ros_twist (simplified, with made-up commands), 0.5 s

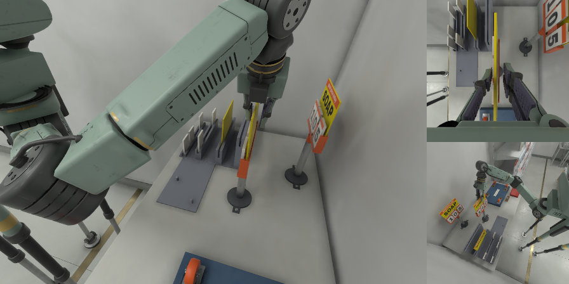R 759 123 327, 1 43 -91, 100 -3 0, 22. Base. Camera 760 -304 562, -19 77 -61, 97 25 2

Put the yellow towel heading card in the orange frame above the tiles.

twist: {linear: {x: -0.035, y: -0.072, z: 0.093}, angular: {x: 0.00, y: 0.01, z: 0.00}}
gripper: {position: 0.062}
cmd_vel: {linear: {x: 0.000, y: 0.000}, angular: {z: 0.000}}
